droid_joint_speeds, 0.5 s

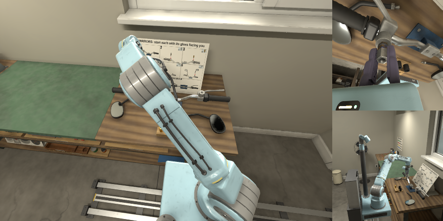R joints -60 49 -37 71 6 82 137, 530 405 152, 0 0 -100, 66 -75 0, 17. Torso joints 490. Base. Camera 12 194 647, 58 7 -81, 12 -99 0

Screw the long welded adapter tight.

[-0.02, 0.00, -0.03, 0.01, 0.02, 0.00, 0.09, 0.52, 0.000, 0.000, 0.000, 0.000]
